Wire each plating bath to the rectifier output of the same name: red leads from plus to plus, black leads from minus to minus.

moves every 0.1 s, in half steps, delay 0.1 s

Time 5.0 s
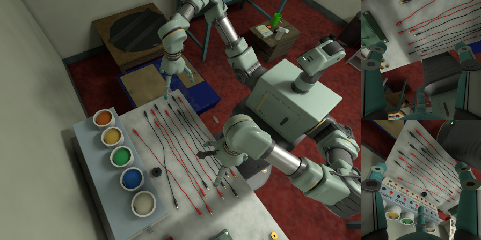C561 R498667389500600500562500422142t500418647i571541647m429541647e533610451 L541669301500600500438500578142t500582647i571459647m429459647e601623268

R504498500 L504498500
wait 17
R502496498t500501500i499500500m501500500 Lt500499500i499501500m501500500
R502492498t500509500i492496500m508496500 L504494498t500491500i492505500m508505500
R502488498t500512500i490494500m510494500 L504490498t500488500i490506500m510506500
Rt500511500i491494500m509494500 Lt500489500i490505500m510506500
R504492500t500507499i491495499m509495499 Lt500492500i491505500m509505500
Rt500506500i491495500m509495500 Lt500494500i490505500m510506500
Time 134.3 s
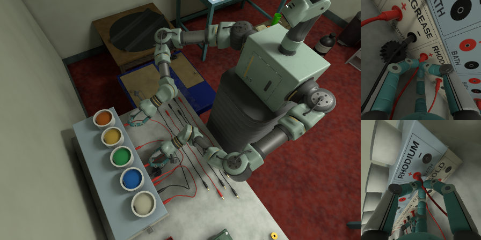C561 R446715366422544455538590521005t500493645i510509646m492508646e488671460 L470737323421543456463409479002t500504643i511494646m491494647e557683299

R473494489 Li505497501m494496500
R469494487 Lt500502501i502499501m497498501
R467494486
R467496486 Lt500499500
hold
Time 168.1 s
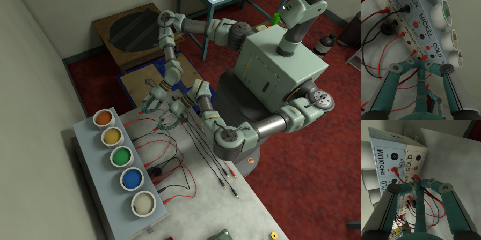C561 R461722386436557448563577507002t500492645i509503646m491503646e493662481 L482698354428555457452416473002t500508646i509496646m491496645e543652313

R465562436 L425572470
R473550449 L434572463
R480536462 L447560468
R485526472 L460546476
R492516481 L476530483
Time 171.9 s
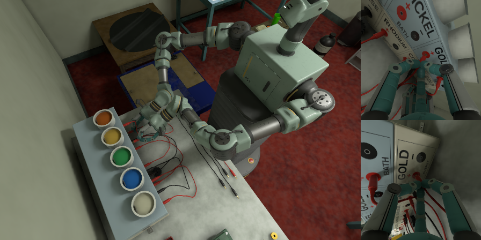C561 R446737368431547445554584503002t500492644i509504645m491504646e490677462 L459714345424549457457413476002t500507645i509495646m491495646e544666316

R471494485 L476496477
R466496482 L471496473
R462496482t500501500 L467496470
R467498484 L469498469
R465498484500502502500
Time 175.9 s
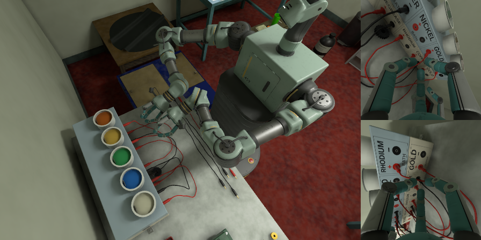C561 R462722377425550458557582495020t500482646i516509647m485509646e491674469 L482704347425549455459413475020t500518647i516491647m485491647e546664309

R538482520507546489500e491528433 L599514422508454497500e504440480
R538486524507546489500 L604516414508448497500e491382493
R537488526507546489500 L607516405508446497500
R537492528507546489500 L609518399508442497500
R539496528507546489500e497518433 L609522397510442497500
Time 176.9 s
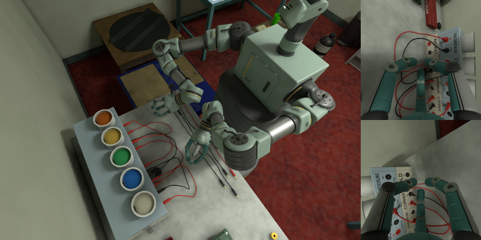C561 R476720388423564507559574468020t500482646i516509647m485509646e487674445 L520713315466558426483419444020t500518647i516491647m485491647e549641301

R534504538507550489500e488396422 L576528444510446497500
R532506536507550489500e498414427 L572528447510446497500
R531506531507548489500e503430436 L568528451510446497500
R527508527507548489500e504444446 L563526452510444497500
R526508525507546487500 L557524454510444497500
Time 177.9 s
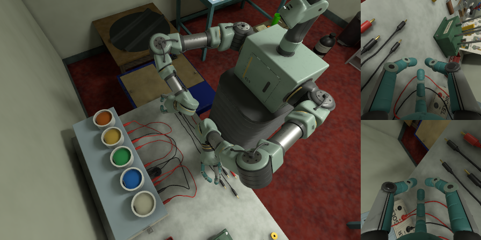C561 R485724400452570553542571443020t500482646i516509647m485509646e485649423 L543724297521568430524427436020t500518647i516491647m485491647e558642289

R499512510505532492500 L514514483508464497500
L507508491
hold
hold
R502498502
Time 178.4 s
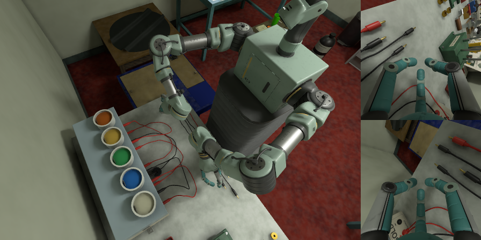C561 R485726401465571562535571438020t500482646i516509647m485509646e485649422 L546726295535571439535429438020t500518647i516491647m485491647e561644286

hold
hold
hold
R500498502
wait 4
R525510509504496502500t500502499i497498498m502499499 L518508518496500500500t500497499i497502499m502502499
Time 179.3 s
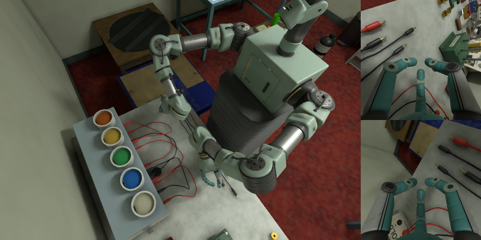C561 R485726401465571562535571438020t500482646i516509647m485509646e485650422 L546726295535571439535429438020t500518647i516491647m485491647e561644286

R549526513508492505500t500504498i494496497m505497498 L535522534490500497500t500495498i494504497m506504497
R565550517513486507500t500501500i498498499m501499500e513544449 L545540547486500495500t500498499i498501499m502501499
R567566517515484510500t500503499i496498498m503498498 L547552547483500492500t500497499i496502498m504502498
R551572513513486507500m503499499 L536556536485500492500t500501501i500500501m499499501
R535566510511488507500t500499501i503502502m498501502 L524554525489500493500t500498499i497502499m502501499
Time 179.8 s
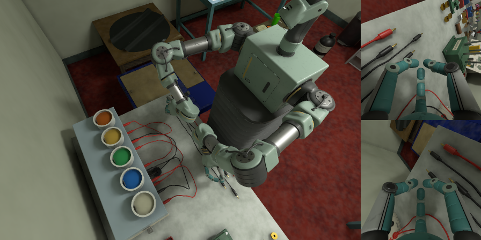C561 R493733404458565563536576445011t500486645i511506644m488507645e487654417 L552732300537565434533424443010t500514645i511494645m489493645e556647291

R517552506 L513544511492500495500t500502501i503498502m497499502e486550523
R510538503i504502502 L505534507e495546512
R506524503 L504528502e502536500
R506512503 L502524500
L502524500
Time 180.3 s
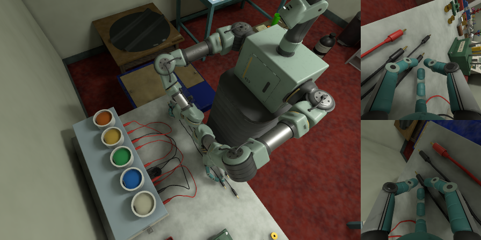C561 R496742405454562564536579450016t500484646i514508646m486508647e490663411 L553740303539561431530421447015t500516646i513492647m486493646e552655296

R506504503 L502524500
R506504503 L502518500
R504506500i500501501m500501500 L502514502
R504506502i500502501
L502506500
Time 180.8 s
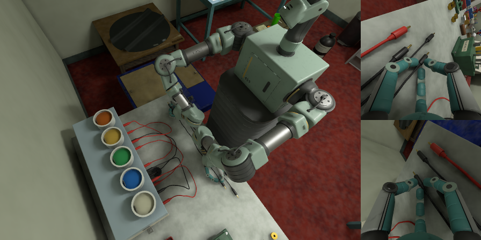C561 R497743405454562564536579450015t500484646i514506646m485506647e490664411 L553744303539561431530421447014t500516646i513494646m486494646e552659297

R502504502i501504501m501504500 Lm500497500
Ri501505501m501505500 Li501496501m500496501
Ri501506501m501506500 Li501495501
Rt500505500i496501501m505502501 Lt500495500i495499501m504499501
Rm504501501
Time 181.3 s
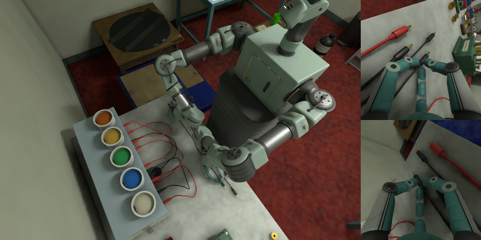C561 R497744405454562564536579450015t500484647i514505646m485505646e490664411 L553744303539562431530421446014t500516646i514495646m486495646e552660297

Rt500505500i496501501m505501501 Lt500495500i495500500m505500500
Rt500501500i498502500m502502500 Lt500498499i495499498m504499499
Rt500504498i494499497m507500497 Lt500496498i493501497m506501498
Rt500505498i493499497m507500497 Lt500496498i493501497m506501498
R502498502t500504498i495499498 L502498498
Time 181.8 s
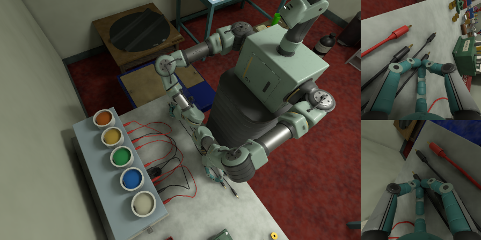C561 R497744405454562564536579450004t500490646i509503645m490503645e490664411 L553744303539562431530421446003t500510646i510498646m491497646e552660297

R502494502 L502494498
R502490500 L502490498
R502486500 L502486498
R502476500 L502478500500500502500
R502464498498500500500 L502466504502500502500
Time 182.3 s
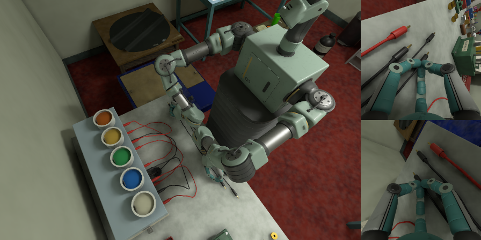C561 R497743405454562564536579450003t500491645i509503645m491504645e490664411 L553743302539562431530421446002t500508645i509497646m491496646e552659297

R504448496496500498500e491460511 L501448506504500504500
R507432493492500495500e488448519 L499432510508500505500
R507434493493500493500e490452519 L497432510508500505500
R505452494494500495500e492464515
hold
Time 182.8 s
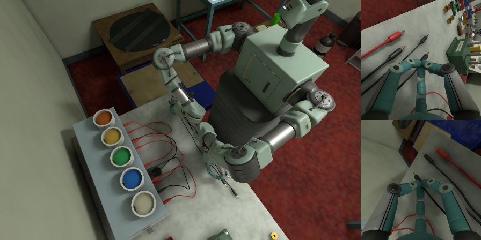C561 R497734404456565562538576447002t500492645i509503646m491504645e488656412 L553734304537565433532424444002t500508645i509497646m491496646e553651295

L502488502502500500500
R502494500
hold
hold
R504488502500490502500 L502490502498510500500
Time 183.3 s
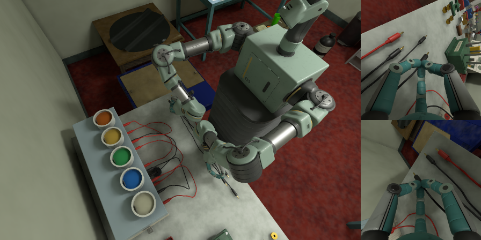C561 R497732404456566561538575447002t500492645i509503646m491504645e488653413 L553732304537566434532425443002t500508645i509497646m491496646e553648294

R502482502498478504500 L500482504498522500500
R500476500498464504500 L495476512498534502500
R496476500495456506500 L488474519498544502500e488486519
R492476499495450506500 L479472528496548502500e483490526
R486476499495448506500 L470472535496550502500
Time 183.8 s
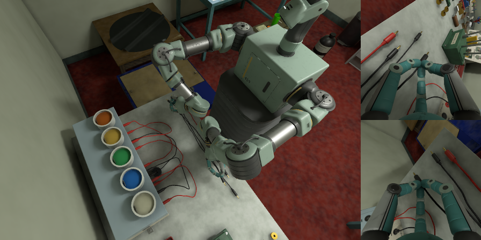C561 R497729403445566552545575453002t500492645i509503646m491504645e488651413 L551729305525565428523424439002t500508645i509497646m491496646e552645296

R480474498495446506500 L459468544496550500500
R474470495495446506500e487500551 L450466551496550500500
R470468495495446508500e485504567 L444462558496550500500
R468468495495448508500 L437460564496550502500
R465468492495448508500e484518597 L430458569496550502500
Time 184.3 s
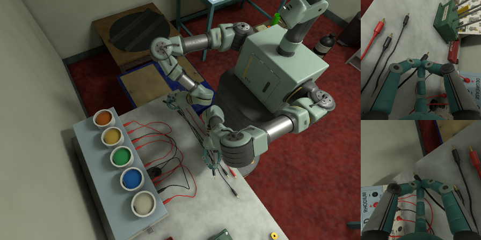C561 R491724402429565528557576468002t500492645i509503646m491504645e486649419 L542723313501563423503423437002t500508645i509497646m491496646e548642304

R463468490495448508500e486526613 L424456572496550502500
R461468490495446506500e491540642 L420456576496550502500
R459470490495446508500e499556661 L417454578498550502500
R457470491495448508500e510560672 L413454579498550502500
R453470491495448510500e520546669 L411452581498550502500
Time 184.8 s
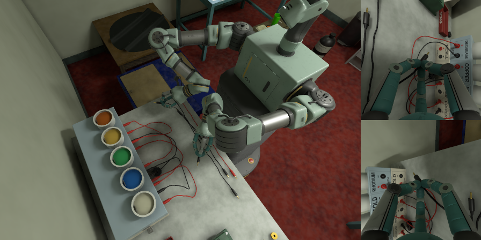C561 R484719399422563500562577486002t500492645i509503646m491504645e484654440 L526716327476562425483421441002t500508645i509497646m491496646e544638314

R453470491497448510500e526520658 L409454581496550502500
R453472487497446510500 L409454581496550502500e492514519
R453474485495444510500 L409456581496550502500
R456478483495442510500 L409456579496550502500e495524506
R458482483495444508500 L409458577498550502500e496536500
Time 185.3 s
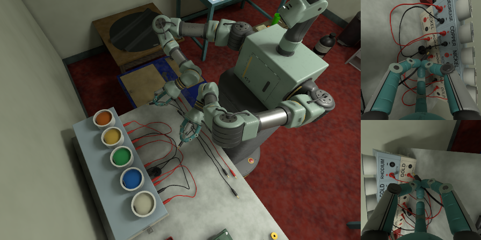C561 R474715397424559474561579503002t500492645i509503646m491504645e488658468 L508707342453560435466420451002t500508645i509497646m491496646e542639319

R460488482497448508500 L410460575498550502500
R464492482497462506500 L410462571498552502500
R464502482 L412466567496552502500
R462518478 L406470567496544502500
R453536473 L402472566498534504500e496570520
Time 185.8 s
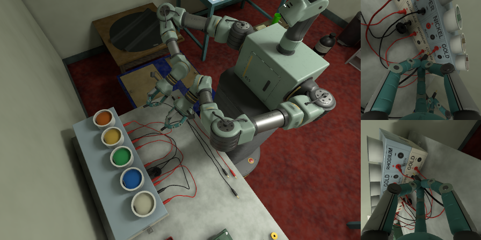C561 R467714393431556453555582517002t500492645i509503646m491504645e493652483 L490701357435559453452419465002t500508645i509497646m491496646e541648318

R439560465 L403482558e492562537
R426580458 L409496545500512502500e491556543
R426584458 L412528515e497554532
R432578459 L415556487
R445562466 L425572468
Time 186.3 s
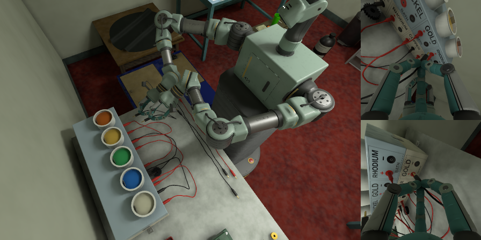C561 R454726387432556453555582517002t500492645i509503646m491504645e490657476 L472700366429558460449419472002t500508645i509497646m491496646e540659324

R459550471 L435572465
R468538479 L449560468
R477526486 L462548476
R487516491 L475530485
hold
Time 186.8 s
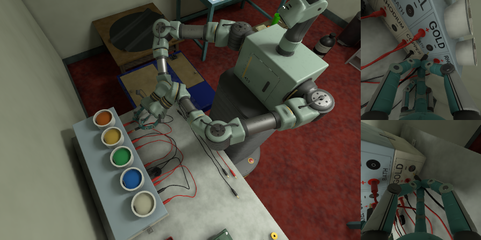C561 R447736382432556453555582517002t500492645i509503646m491504645e488662468 L460712360429558460449419472002t500508645i509497646m491496646e541666326

R498500498
hold
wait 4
R504496498 L506496497
hold
hold
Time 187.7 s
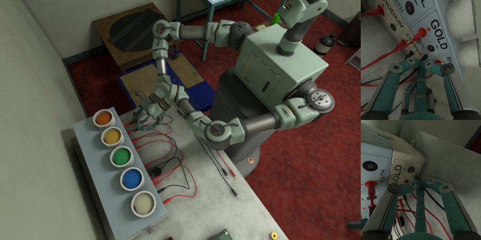C561 R446736382432556453555582517002t500492645i509503646m491504645e488663467 L459714359429558460449418472002t500508645i509497646m491496646e541667326

hold
hold
R493498493500502500500 L493496493
R485498486 L483496488
R480498484 L479496486
R483496486 L483498488
